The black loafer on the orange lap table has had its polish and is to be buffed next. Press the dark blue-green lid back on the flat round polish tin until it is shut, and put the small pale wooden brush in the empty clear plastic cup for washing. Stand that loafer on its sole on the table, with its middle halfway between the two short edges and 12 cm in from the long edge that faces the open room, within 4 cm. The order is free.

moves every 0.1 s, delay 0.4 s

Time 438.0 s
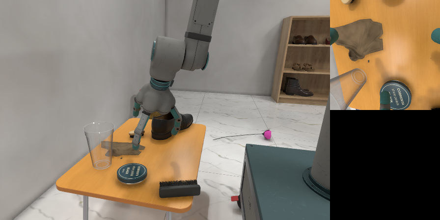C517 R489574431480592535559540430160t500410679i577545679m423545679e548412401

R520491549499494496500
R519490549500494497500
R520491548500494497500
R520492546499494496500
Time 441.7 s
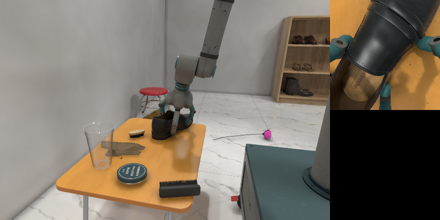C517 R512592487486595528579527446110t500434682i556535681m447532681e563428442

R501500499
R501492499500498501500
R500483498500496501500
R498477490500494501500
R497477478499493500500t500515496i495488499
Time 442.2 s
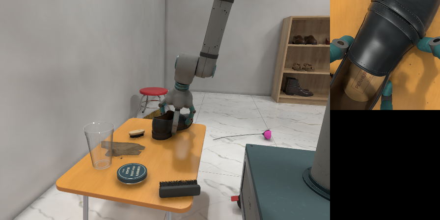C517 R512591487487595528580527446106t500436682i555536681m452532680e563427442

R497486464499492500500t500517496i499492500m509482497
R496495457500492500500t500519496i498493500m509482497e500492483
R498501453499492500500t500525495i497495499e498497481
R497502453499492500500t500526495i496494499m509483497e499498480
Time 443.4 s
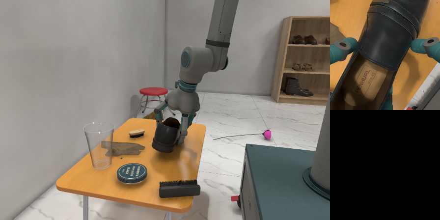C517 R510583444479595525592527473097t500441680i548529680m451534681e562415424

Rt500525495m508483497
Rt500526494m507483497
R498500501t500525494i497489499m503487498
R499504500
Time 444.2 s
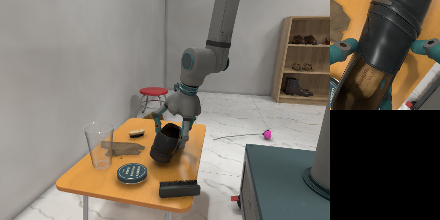C517 R510584436478595522593527477093t500442679i547531680m454530680e561415419

R502516500t500520498i496486499m504488498
R502511500t500526496i495487499m502492499
Rt500526496i496488499m502491499
hold
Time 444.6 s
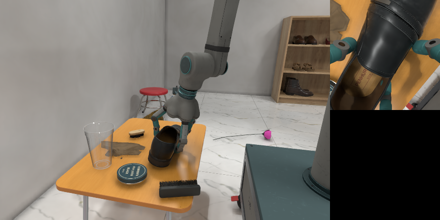C517 R509588436478595522593527477097t500437680i548532680m454527680e561418419

hold
Rt500479498i515509500m485509501
Rt500478497
Rt500478497i515509500
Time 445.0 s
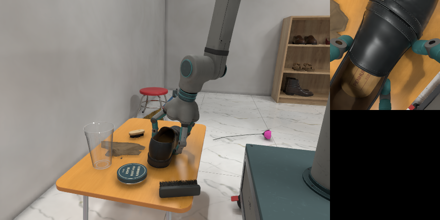C517 R508590436477595521593528476097t500433681i548532679m456526679e563421420

Rt500480496i515509499m485509500
R499499501501500500500t500492500i514506499m485509499
R500500500t500497501i512504499m485508498
Rt500503502i508501500m488506499
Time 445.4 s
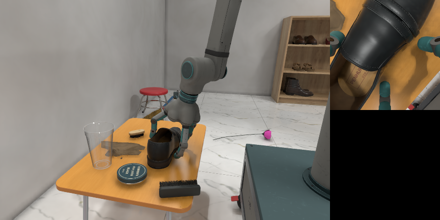C517 R509591436477595520593527476127t500416679i559538680m444532680e563423420

Rt500503501i504500500
Rt500504501
Rt500504500m499501500
hold
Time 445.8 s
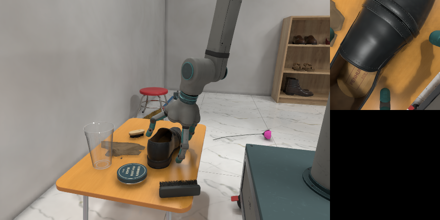C517 R509591436477595521593528476157t500405678i574545679m428542679e563423420

Rt500502500
R500498500t500506500i496497500m504498500
R500488500t500512500i490494500m510495500
R500477500m510495500
R500464501t500508500i490494500m510494500e498464503
R500456501t500504500i490494500m510494500e499455503
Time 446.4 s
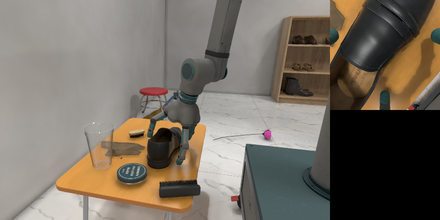C517 R509591436477595521593528476158t500411679i577545679m423544679e563423420

R493454508499498501500t500504500i490494500m510494500e505458505
R488459515498496502500t500505500i490494500m510494500
R487475516498497502500t500508500i490494500m510494500
R490492512499498501500t500509500i490494500m510494500
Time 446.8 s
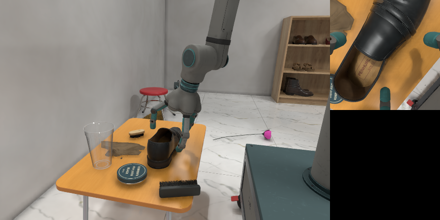C517 R509579436476595521593528476133t500423679i566538679m434538679e563413420

R492501509499498501500t500509500i490494500m510494500
R491501510499497501500t500511500i489494500m511494500
R493500510499497501500t500512500i489494500m511494500
R493500509499498502500t500512500i491495500m509495500
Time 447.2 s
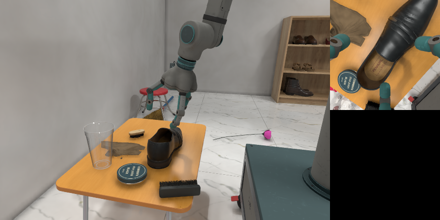C517 R504565441472594518593531480110t500430679i554531679m446531679e567400423

R492500508499498502500t500512500i495497500m505497500
R492500508500498502500t500512500i497498500m503498500e511512495
R491499509500498503500t500505499i492495498m508495498e506509497
R487501515499496503500t500504500i499500500m501499500e505514499
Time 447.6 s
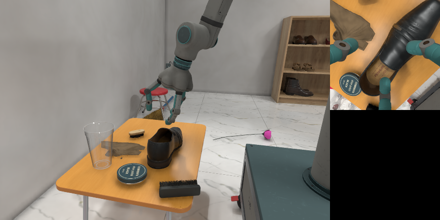C517 R501566445470594516593532483082t500444679i541524679m459524679e575406421

R481503522499494504500t500502500e505522502
R478503525499494505500e505526505
R476504527498493506500i502501500e502528508
R474507528498492506500e497530511
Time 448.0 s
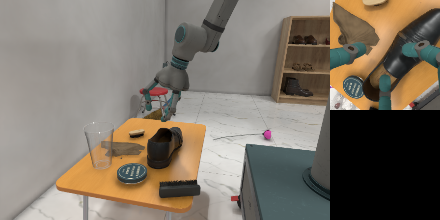C517 R497566449467593513593535486064t500455678i535520678m465520678e581413419

R475510528498493506500e494530514
R479513524498493506500e493530513
R483517520499493506500e494531512
R485520517499494506500e494531511
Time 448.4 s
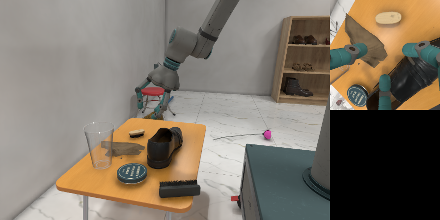C517 R486568460460591506591541495065t500457679i537522679m463521679e581423422

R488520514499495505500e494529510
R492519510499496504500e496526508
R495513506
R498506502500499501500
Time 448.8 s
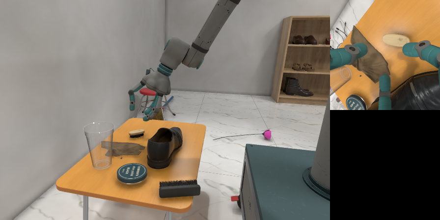C517 R477574470452588499588548503066t500457679i537522679m463521679e578435429

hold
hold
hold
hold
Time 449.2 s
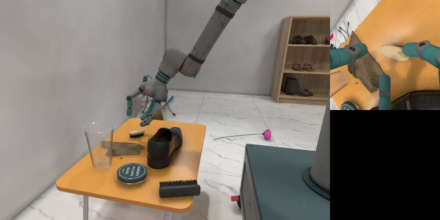C517 R474581474449586495585552507066t500457679i537522679m463521679e575445433

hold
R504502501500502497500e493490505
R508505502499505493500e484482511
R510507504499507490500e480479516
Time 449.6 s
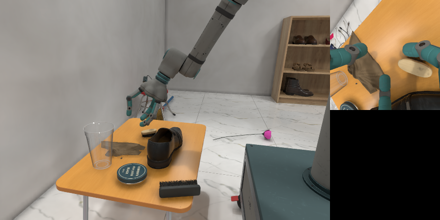C517 R474581474448585495585552507066t500457679i537522679m463521679e575446433

R513509504499507488500
R511509503499506490500
R509510502499505492500
R507513501499503495500
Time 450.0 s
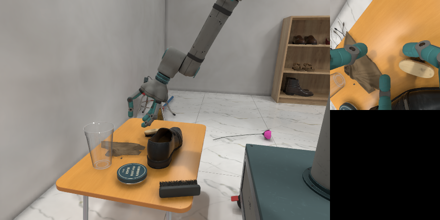C517 R476583475454589496589546502066t500457679i537522679m463521679e572443435

R503515501
R502516500
R500515501
R500511501
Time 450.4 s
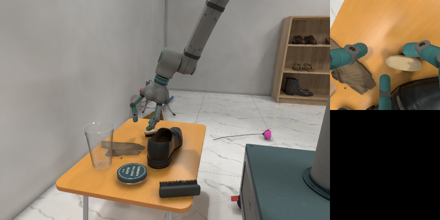C517 R481587476466594499594534494066t500457679i537522679m463521679e565438442

hold
hold
hold
R502500500500502497500
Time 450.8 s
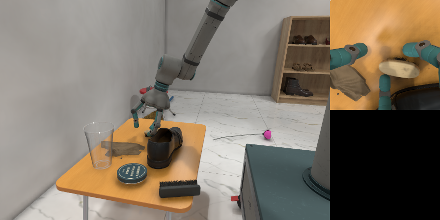C517 R482594476467594498594533494066t500457679i537522679m463521679e566445442

R504500502500503495500
R505500503500503496500
R505500502499503496500
R503499501
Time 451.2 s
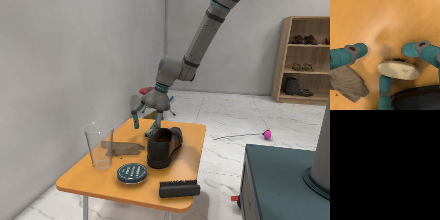C517 R482595476467594498594533493066t500457679i537522679m463521679e567447442

hold
hold
hold
hold
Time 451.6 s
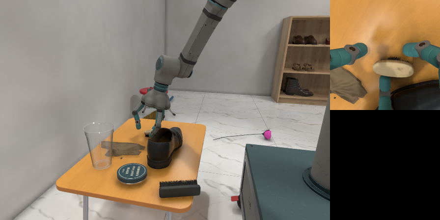C517 R484595478473596499596527489066t500457679i537522679m463521679e566447443

Rt500485500i493496501m508496500
Rt500482501i494496502m506497502
Rt500482501i494496502m506496502
Rt500487500i492495500m508495500
Ri491495498m510494498
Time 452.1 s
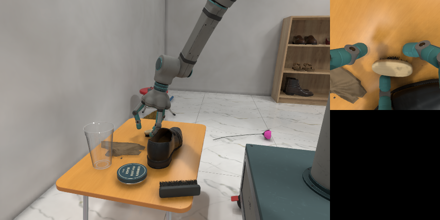C517 R484595477473596499596526489066t500457679i537522679m463521679e566447443

Ri491495498m509495498
hold
Ri493496499m505498499
Ri491496498m507498498
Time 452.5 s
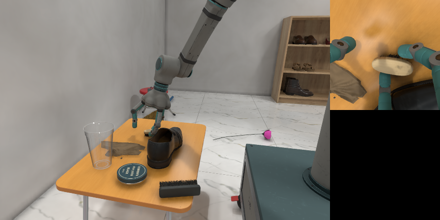C517 R484595477473596499596526489067t500436679i529516680m472516681e566447443

Ri490496498m509498497
Ri488496496m511498496
Ri487497495m512499495
R500498500i488499495m514499494
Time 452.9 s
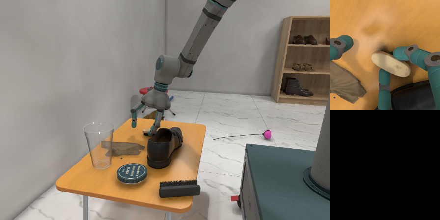C517 R484595477473596499596526489060t500433679i523512680m477512680e566447443

R500489500
R499478499
R497472496499504499500
R496473491496508498500
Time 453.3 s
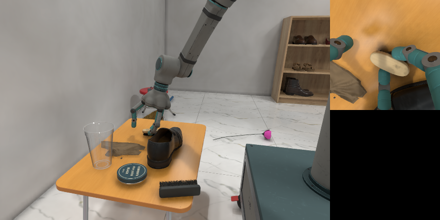C517 R484595477473596499596526489059t500433679i522511680m477512680e566446443

R494479487494512497500
R493486485492515496500
R492490484492516496500
R490490484492516496500
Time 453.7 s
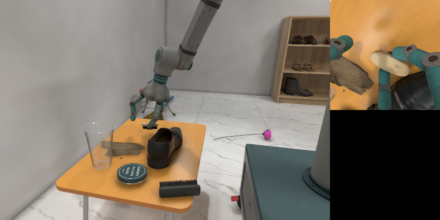C517 R483586476474596499595526484059t500433679i523511680m478511679e562435445

R491490484492516496500
R491490484492516497500
R490491484492516497500
R491491484492516497500
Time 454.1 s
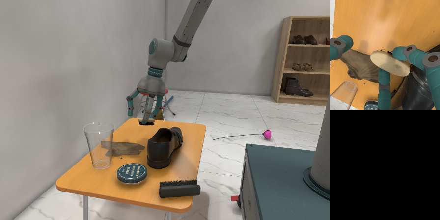C517 R480579469478597494590518460059t500433679i523511680m478511679e558428444

R491490484492516497500
R490490484492517497500
R491491483491517496500
R492491484491516496500
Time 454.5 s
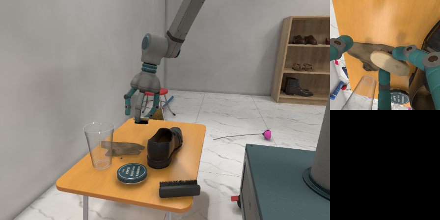C517 R476575462480597488578508438059t500433679i523511680m478511679e556426442

R491490484492516497500
R491490484492516497500
R491491484492516497500
R491490484492516497500
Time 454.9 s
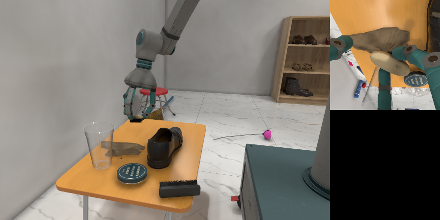C517 R472571455482596481559495419059t500433679i523512680m478511679e554425440

R491490484492516497500
R491490484492516497500
R491491483492516497500
R491491484492516497500
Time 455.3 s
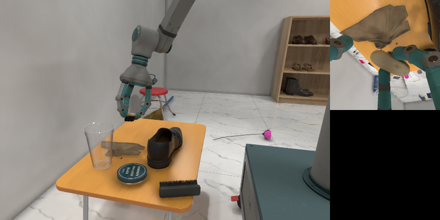C517 R468567447481595474537483409059t500433679i523512680m478511679e552423438

R491491484492516497500
R491491484492517497500
R491491484492517497500
R492490484492516497500
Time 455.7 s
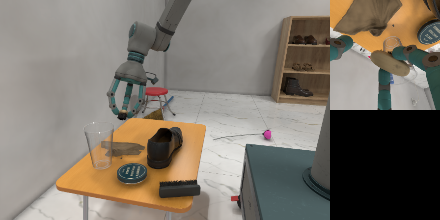C517 R464563440478592468512470405059t500433679i523512680m478511679e550420436

R492491483492516497500
R492491483492516497500
R491490484492516497500
R491491484492516497500
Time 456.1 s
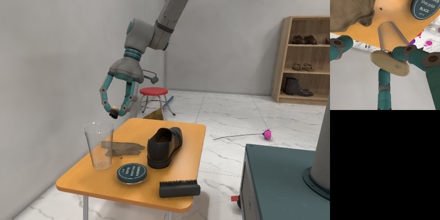C517 R459559432474589464486459410059t500433679i523512680m478511679e548417433

R492491484493516497500
R493492485494514497500
R493493489495511498500
R496496492496508499500
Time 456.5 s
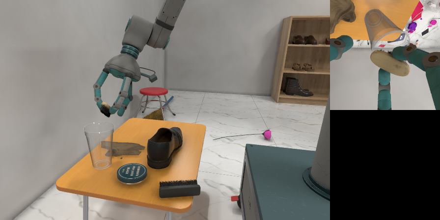C517 R455554425469586460462450422059t500433679i523512680m478511679e546413430

hold
R500499499
R500500500500500500500
hold
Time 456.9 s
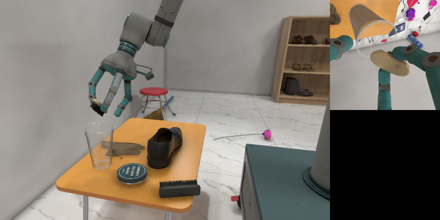C517 R452551419464584459446446436059t500433679i523512680m478511679e544409426

hold
R501507499
R501515499500500499500
R501520499
R499520501
R500522500
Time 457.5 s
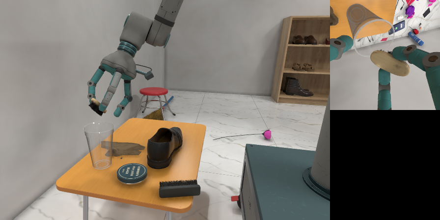C517 R452551419463584459445445437059t500433679i523512680m478511679e544409426

R500521500
R500519500
R500515501
R500508501
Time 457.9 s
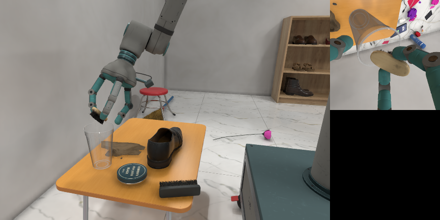C517 R452559418464584459444446437059t500433679i523512680m478511679e545417426

R500502500
hold
hold
Ri508504500m493504500
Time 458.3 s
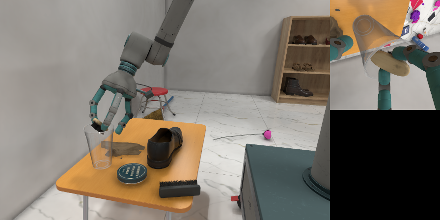C517 R452567418464584459444446437059t500433679i523512680m478511679e546427425

Ri506504499m494504499
Ri506504499m494504499
Ri506504500m494504500
Ri502502500m497502501
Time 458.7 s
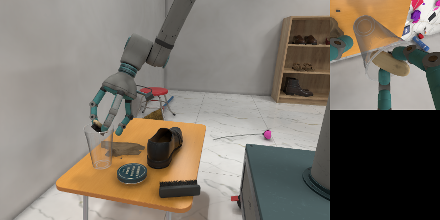C517 R452568418464584459444446437059t500433679i523512680m478511679e546427425

Rm499501501
hold
Ri499500499m501500500
hold
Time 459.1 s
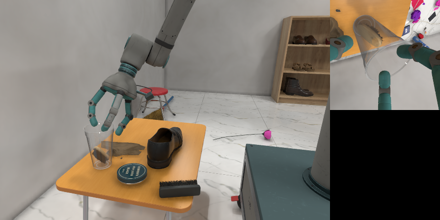C517 R452568418464584459444446437070t500433679i530516680m471516678e546427425

hold
R500492500
R500482500
R499473500
R501472500
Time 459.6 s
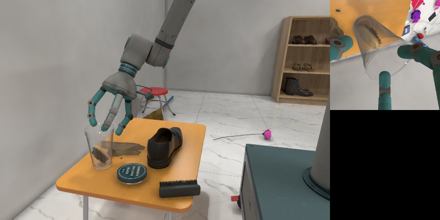C517 R452568418464584459444446437070t500433679i530517679m471517679e546427425

R500475500
R500482499
R501491499
hold
